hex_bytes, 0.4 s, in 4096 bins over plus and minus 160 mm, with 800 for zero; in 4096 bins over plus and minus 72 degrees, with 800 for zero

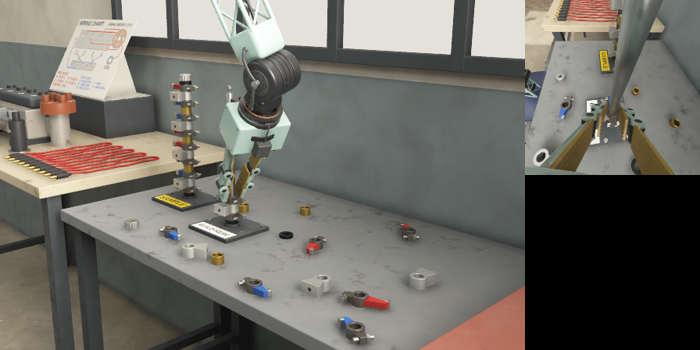R -71 410 1419, -26 82 51, 89 0 46, 28. Camera 1227, 0 26 97, 100 1 0

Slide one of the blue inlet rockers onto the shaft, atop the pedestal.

7FD7FE805800800800B1F
